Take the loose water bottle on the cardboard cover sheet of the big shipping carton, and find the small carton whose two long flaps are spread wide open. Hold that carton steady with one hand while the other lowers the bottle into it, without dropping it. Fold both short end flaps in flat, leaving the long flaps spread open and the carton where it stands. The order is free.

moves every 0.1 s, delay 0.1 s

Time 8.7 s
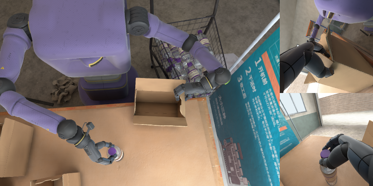C570 R469706264573567512516501401022t517520606i526557607m507557607e368671318 L546717326463583459592540499033t515487606i526439606m507439606e563718403

R502460503
R503451506500499500500e504476504
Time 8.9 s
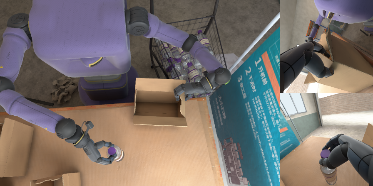C570 R469700264573567512516500401021t517520606i526557607m507557607e368669319 L546717326463583459592540499032t515487606i526439606m507439606e563718403

R507447510500498500500
R510447512499497500500
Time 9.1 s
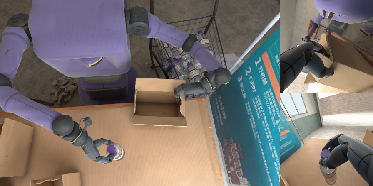C570 R471690266573567513517501401021t517520606i526557607m507557607e368664320 L546717326463583458592540499032t515487606i526439606m507439606e563718403

R511449513500497500500
R510449513500498500500
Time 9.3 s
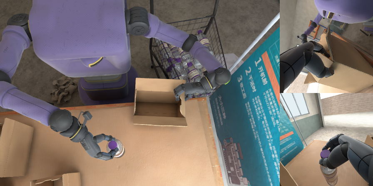C570 R473679268573567514519500402021t517520606i526557607m507557607e370659321 L546717326463583458592540499032t515487606i526439606m507439606e563718403

R511449514500498500500e516479508
R511448514500497499500e518480509
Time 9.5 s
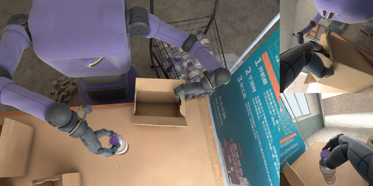C570 R476668271572567516521500402021t517520606i526557607m507557607e372655322 L546717326463583459592540499032t515487606i526439606m507439606e563718403

R512449515499497499500e520483509
R514452517499497500500e523482512
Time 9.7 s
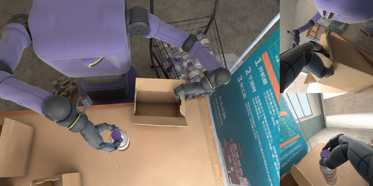C570 R479657274572567518523500403021t517520606i526557607m507557607e376650324 L546717326463583459592540499032t515487606i526439606m507439606e563718403

R520461523500497500500
R526471531500497499500
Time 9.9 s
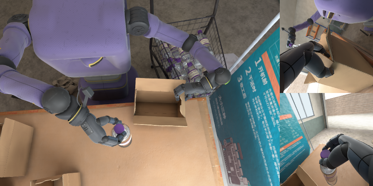C570 R482648278572567519525500403021t517520606i526557607m507557607e381646327 L546717326463583459592540499032t515487606i526439606m507439606e563718403

R530485536500497500500
R532493537500497500500
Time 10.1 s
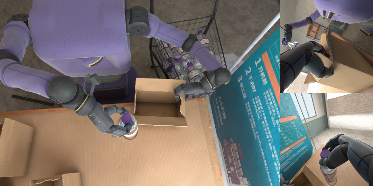C570 R489643286571567521528500404021t517520606i526557607m507557607e386643329 L546717326463583458592540499032t515487606i526439606m507439606e563718403

R534497538500496500500
R534498539500496499500e524494514
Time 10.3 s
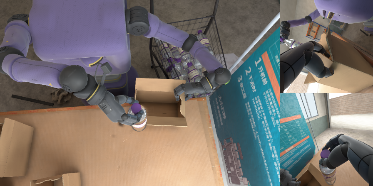C570 R496643294570567523530500405021t517520606i526557607m507557607e391641332 L546717326463583459592540499032t515487606i526439606m507439606e563718403

R533498539499497499500
R532500538500497500500
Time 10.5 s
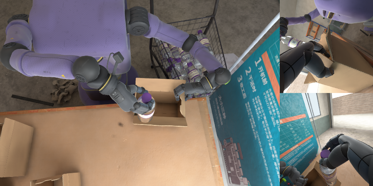C570 R504643302570567525533500406021t517520606i526557607m507557607e396640335 L546718326463583459592540499032t515487606i526439606m507439606e563718403

R529507535500498500500
R525514530
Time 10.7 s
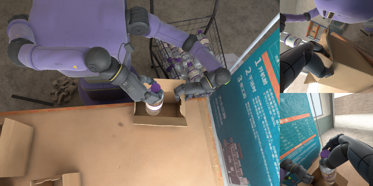C570 R512644310569567526535500406021t517520606i526556607m507557607e401639338 L546717326463583459592540499032t515487606i526439606m507439606e563718403

R517515522
R510511514
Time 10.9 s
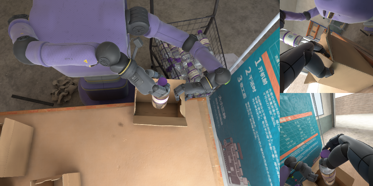C570 R517648316569567526535500406021t518520606i526556607m507556607e405639341 L546717326463583459592540499032t515487606i526439606m507439606e563718403

R504504507
R500500502500499500500
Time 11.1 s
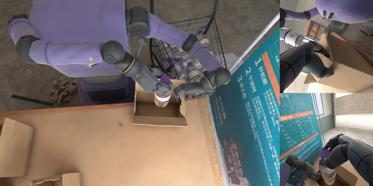C570 R519650318569567526535500406021t518520606i526556607m507556607e407640341 L546717326463583459592540499032t515487606i526439606m507439606e563718403

hold
Rt500524492m500492497
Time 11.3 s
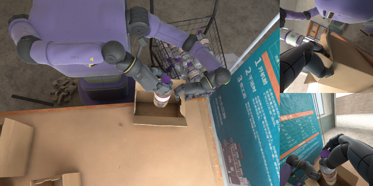C570 R519651318569567526536500407021t518520606i526556607m507556607e407640341 L546717326463583459592540499032t515487606i526439606m507439606e563718403

hold
hold
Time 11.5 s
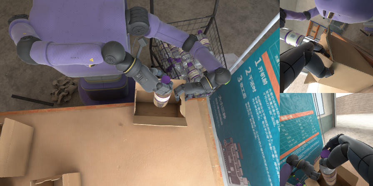C570 R519651318569567527536500407021t517520606i526556607m507556607e407640341 L546717326463583459592540499032t515487606i526439606m507439606e563718403

hold
R498498500
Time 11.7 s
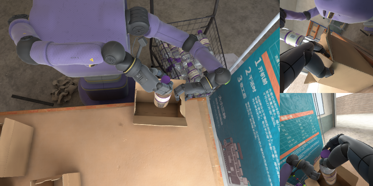C570 R519651318569567527536500407021t517520606i526557607m507557607e407640341 L546717326463583459592540499032t515487606i526439606m507439606e563718403

hold
hold
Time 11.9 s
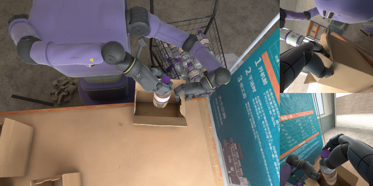C570 R519651318569567527536500407021t517520606i526557607m507557607e407640341 L546717326463583459592540499032t515487606i526439606m507439606e563718403

hold
R498508502501500500500
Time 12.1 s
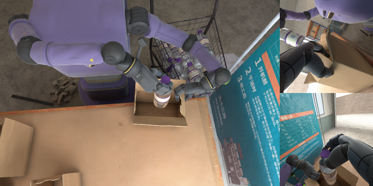C570 R519651318569567527536500407021t517520606i526557607m507557607e407640341 L546717326463583459592540499032t515487606i526439606m507439606e563718403

R498519502502500500500
R498530502502500500500e497506493
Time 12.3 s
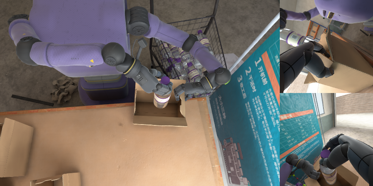C570 R519652318569567527536501407021t517520606i526557607m507557607e407640341 L546717326463583459592540499032t515487606i526439606m507439606e563718403

R498537502502500500500
R498543502501500501500e498520486
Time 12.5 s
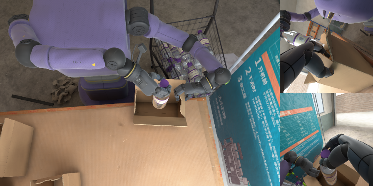C570 R519661319569567528536502407021t516520606i526557607m507557607e406642339 L546718326463583458592540499032t515487606i526439606m507439606e563719403

R499544502e499529483
R499544502e499533483
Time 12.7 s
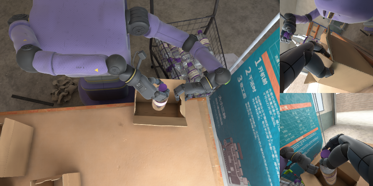C570 R519671319568567529536503407021t516520606i526557607m507557607e405645336 L546717326463583459592540499032t515487606i526439606m507439606e563718403

R499544501e500534486
R498544501e500540486
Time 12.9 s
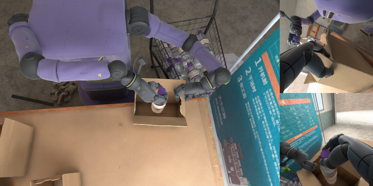C570 R519681319569567529536503407021t516520606i526557607m507557607e405652333 L546718326463583458592540499033t515487606i526439606m507439606e563718403

R499542502e501540489
R499538502e500538492
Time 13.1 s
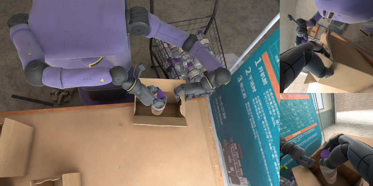C570 R519689319569567528536503407021t516520606i526557607m507557607e405660330 L546717326463583459592540499032t515487606i526439606m507439606e563718403

R499529501e501527496
R498519501
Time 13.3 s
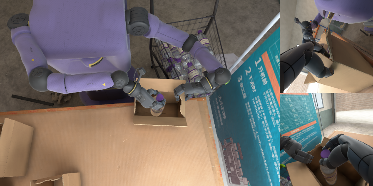C570 R519698319569567528535503407021t516520606i526557607m507557607e405669328 L546718326463583459592540499032t515487606i526439606m507439606e563719403

R498512502
R499507501t503523493e501514499
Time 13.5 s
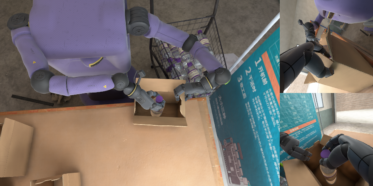C570 R519704319569567528535503407021t516520606i526557607m507557607e405672327 L546717326463583459592540499032t515487606i526439606m507439606e563718403

R499506501
hold
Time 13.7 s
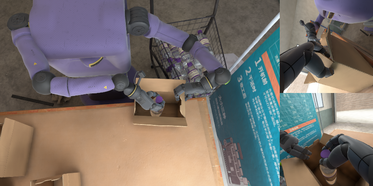C570 R519706319569567528536503407021t517520606i526557607m507557607e405675327 L546718326463583459592540499032t515487606i526439606m507439606e563718403

hold
hold
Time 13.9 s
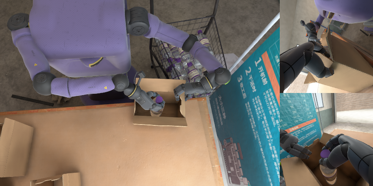C570 R519706319569567528536503407021t517520606i526557607m507557607e405677327 L546718326463583459592540499032t515487606i526439606m507439606e563718403

R499500500t501512497i500492497m500496498
Rt499500500i500501500m500501500
Rt500498500i500502500m500502500
Rt500496500i500504500m500504500
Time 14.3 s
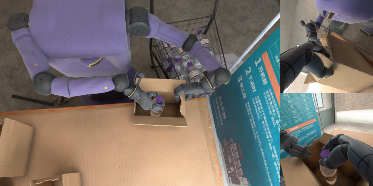C570 R519706319569567528536503407024t517519606i526558607m507558607e405677327 L546717326463583459592540499032t515487606i526439606m507439606e563718403

Rt500491500i500511500m500511500
Rt499487499i500513499m500515499
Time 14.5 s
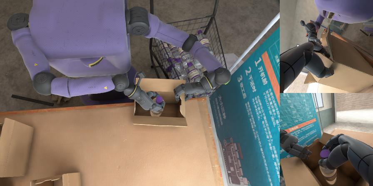C570 R519706319569567528535503407028t517516606i526560607m507560607e405677327 L546718326463583459592540499032t515487606i526439606m507439606e563718403

Rt500491500i500510500m500510500
Rt500497500
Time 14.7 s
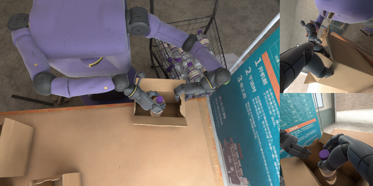C570 R519706319569567528535503407041t517511606i526567607m507567607e405677327 L546718326463583459592540499032t515487606i526439606m507439606e563718403

Rt500501500
hold
hold
Rt500501500
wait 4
R493490499500501499500 L499504500t501495500i500502500m500501500
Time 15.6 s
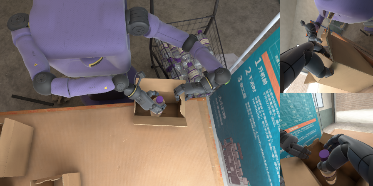C570 R519706319569567528535503407048t517509606i526572607m507572607e405677327 L546717326463583459592540499032t515487606i526439606m507439606e563718403

R485480498500502499500 L501503500t501500500i500499500m500499500
R475475498500505498500 L501502500t500499500i500501500m500501500
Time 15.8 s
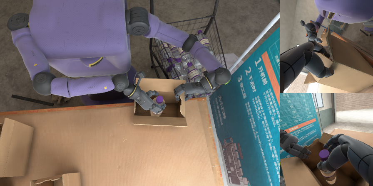C570 R518705319569567528535503406048t517509606i526572607m507572607e404676327 L546717326463583459592540499033t515487606i526439606m507439606e563718403

R467476500500508497500 L502501500t500499500
R459483503500512496500 L503500500t502497500i500501500m500501500
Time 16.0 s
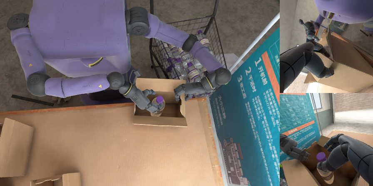C570 R515701318570566527533503406048t517509606i526572607m507572607e399674325 L546717326463583459592540499035t515488606i526438606m507438606e563718402

R454491506500515495500e465499489 L503498500t502493500i500503500
R451497507500516495500e466502491 L502492500t502492499i500504499m500502500
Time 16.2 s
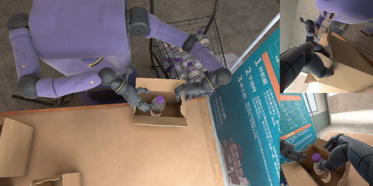C570 R505696318575564519523502403048t517509606i526572607m507572607e392673322 L547717325463583459592540499034t515487606i526438606m507438606e563718402

R453500508500515495500e470505493 L500487499
R466512507500512496500e482513496 L496483499501502501500t501494499i500504499m500502500
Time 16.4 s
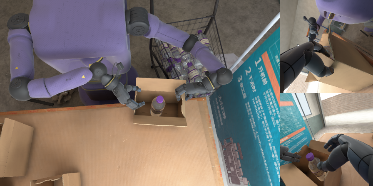C570 R497695319578561512515501401048t517509606i526572607m507572607e384673320 L548717325463583459591540499031t516485606i526438606m507438606e564717402

R481524505500507498500e492519498 L492482499501503501500t500501500i500497500m500497500
R499527502500503499500e504519500 L488484499501503501500t500502501
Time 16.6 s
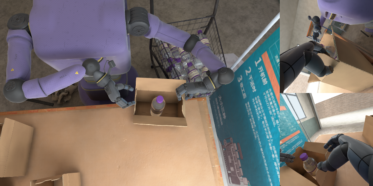C570 R487697320582558502502500400048t517509606i526572607m507572607e380675319 L547713325462583460591541498025t517481605i526441606m507441606e565715401

R511523501e512517502 L484488499501502502500t500503501
R518513501e518518504 L482497501500501504500
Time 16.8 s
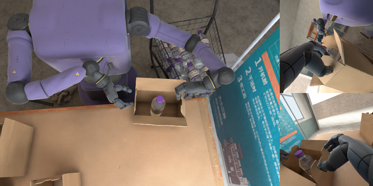C570 R486703321582557500499500400048t517509606i526572607m507572607e380679319 L545710324460583462591542496028t517482605i526438606m507438606e565714399

R521505501e519519505 L480505502500500505500
R522505500 L482511502500500505500
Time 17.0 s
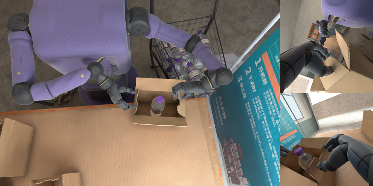C570 R490706320582557500499500400048t517509606i526572607m507572607e384683320 L541709324458583462590544496031t517483606i526437606m507437606e565715399

R520507500 L487513502500500505500
R516510500e515515506 L492512502500500504500
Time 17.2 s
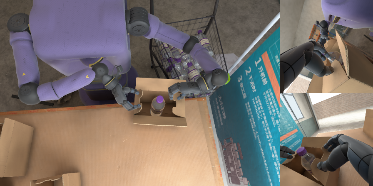C570 R495708320582557500499501400048t517509606i526572607m507572607e388686321 L537711324455581463588547496031t517483606i526437606m507437606e563718400

R512513501e511522507 L494510502
R508512500e507519506 L495509500501500501500
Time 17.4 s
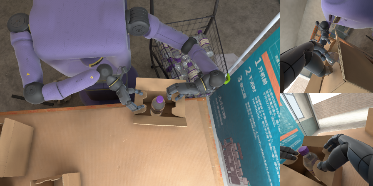C570 R499710320582557500499500400048t517509606i526572607m507572607e392689322 L536713325452579462587550496029t514481605i526437606m507437606e562720400

R504509500 L495509499t505502500
R501505500 Lt506503500
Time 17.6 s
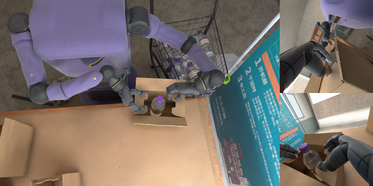C570 R501712320582557500499501400048t517509606i526572607m507572607e393693323 L536713325453579462587550496028t512481605i526437606m507437606e562720401

Lt507503501
L496508499t508503501
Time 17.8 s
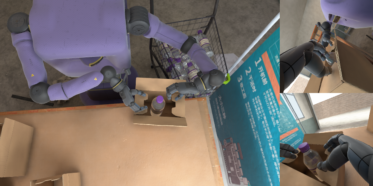C570 R501713320582557499499500400048t517509606i526572607m507572607e394694324 L536713325453579461587550496029t512481604i526437606m507437606e562720401

Lt509503502
R499500500t500494500i500506500m500506500 L496506499501501502500t510511502i500493500m500493500
R497491500t500489500i500511500m500514500 L498497499t512525501i500481500m500481500
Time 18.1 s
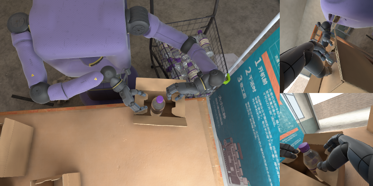C570 R501713320582557499499500400047t517509606i526572607m507572607e394694324 L536713325453579461587550496029t513481604i526437606m507437606e562720401

R493479501i500511500m500516499 L502486500t513530499i500481500m500481500
R486466505500500500500m500509500e492481494 L513472503t511532497i500487500m500487500
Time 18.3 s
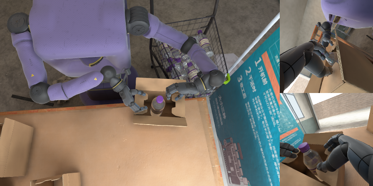C570 R501713320582557499499500400057t517504606i526576607m507576607e393694324 L536712325452579462586550496038t515483605i526430606m507430606e562720400

R479459510m500502500e487467492 L523462506t507526495
R471459516e481461492 L530459510t497504499
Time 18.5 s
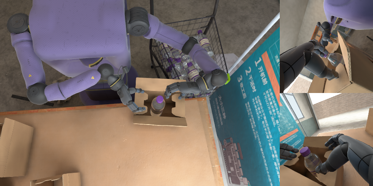C570 R498706320582557499499500400070t517499606i526584606m507584606e392690322 L538708325452579463586551496071t524505605i526419606m507419606e563717399

R466464520m500499500e479476494 L535464512t492492502
R466469521 L536469513t492488503
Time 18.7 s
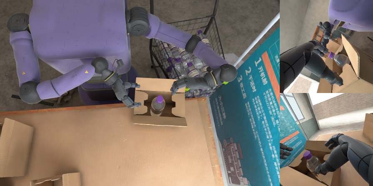C570 R493697323582557499499500400070t517498606i526584607m507584607e388681321 L545699326451579462586551496082t525515603i526417606m507417606e566712398

R469473519 L534473512
R476479515 L526479510
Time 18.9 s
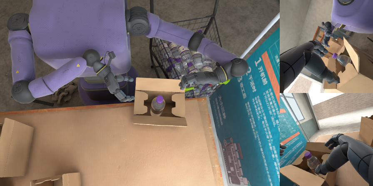C570 R485690328582557499499500400070t517498606i526583607m507583607e384678320 L553692329451579462586551496074t519507605i526417606m507417606e568706397

R483486510 L516486508t499498500
R491492505 L508492504
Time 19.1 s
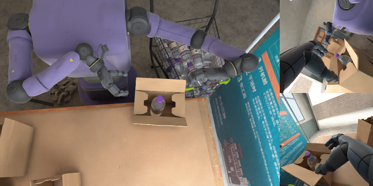C570 R481687331582557499499500400070t517498606i526583607m507583607e381676319 L558688331451579462586551496071t518504606i526417606m507417606e570701397

hold
R499499501
